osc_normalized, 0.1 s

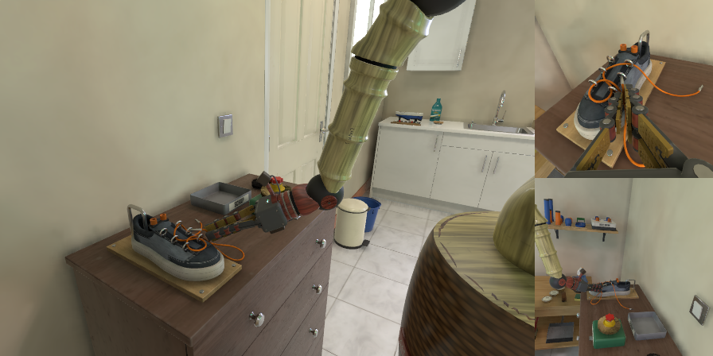R 594 -185 83, 90 14 -41, 15 -99 -1, 3. Base. Camera 354 389 440, 18 -92 -33, -98 -20 1

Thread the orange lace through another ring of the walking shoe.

[0.005, 0.000, -0.003, 0.000, 0.000, 0.000, 0.92, 0.000, 0.000, 0.000]
